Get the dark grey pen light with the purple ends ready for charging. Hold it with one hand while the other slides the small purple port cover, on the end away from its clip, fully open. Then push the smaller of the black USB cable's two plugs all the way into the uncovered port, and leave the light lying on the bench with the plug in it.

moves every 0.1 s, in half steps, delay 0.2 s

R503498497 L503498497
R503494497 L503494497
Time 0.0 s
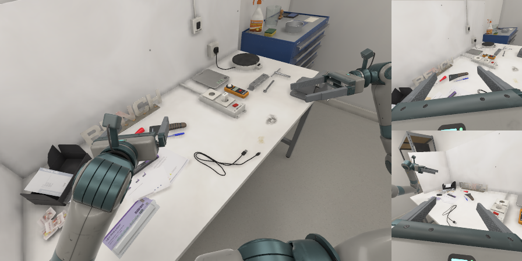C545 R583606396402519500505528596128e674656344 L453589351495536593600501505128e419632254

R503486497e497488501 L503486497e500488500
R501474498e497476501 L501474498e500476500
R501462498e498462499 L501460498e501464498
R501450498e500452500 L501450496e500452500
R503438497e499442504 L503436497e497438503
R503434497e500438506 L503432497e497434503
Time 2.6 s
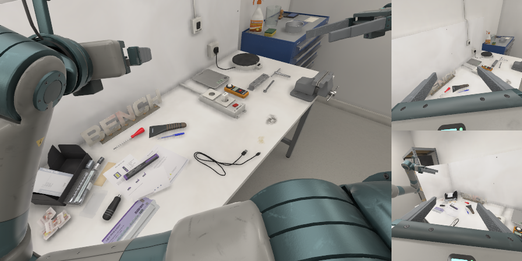C545 R583556396402519500505528596128e674606344 L452539351495536593600500505128e419583254

hold
hold
L494524500497506503460
L482552501492512503460
L470588505487518506460
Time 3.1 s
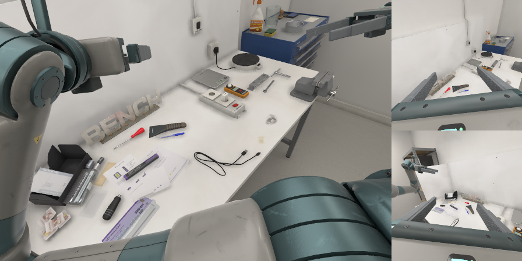C545 R583556396402519500505528596128e674606344 L452540351495537593600501505113e419583254

L461608506484522507460
L457620506484524507473e544584460
L457624506482526508500
L457626506482526508500
L457626506482526508500
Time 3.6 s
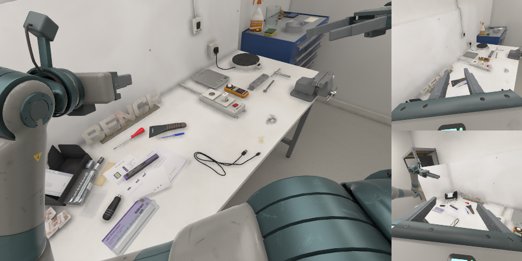C545 R583556396402519500505528596128e674606344 L444562353508547588599505488046e427601247

L455628505482526508500
L455626505482526508500
L453626505481526510500
L455626505481526510500
L453626505481526510500
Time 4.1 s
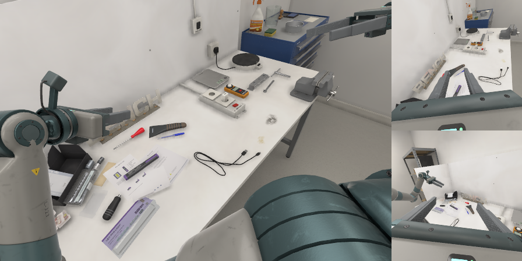C545 R583556396402519500505528596128e674606344 L435587355521557579595507470046e433608242

L454626503482526508500
L454626503482526508500
L454626503481526510500
L454626503481526510500
L452624502481526510500
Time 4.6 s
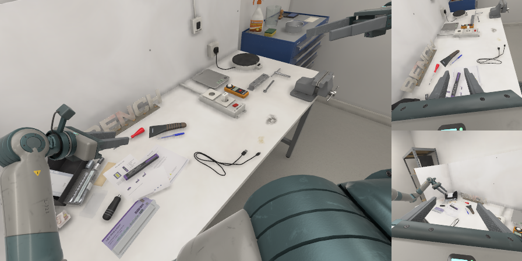C545 R583556396402519500505528596128e674606344 L425614356532568566587506451046e432607243

L451624504481526510500
L449622503481526510500
L452620502483524510500
L454612501484522508500e489484571
L463592500486518507500e495492565
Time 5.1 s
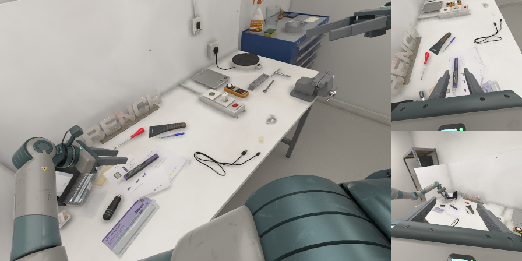C545 R583556396402519500505528596128e674606344 L414641357539578548575503434046e427602252

L472566500489514506500
L484538498
L493518497497504503500
hold
hold
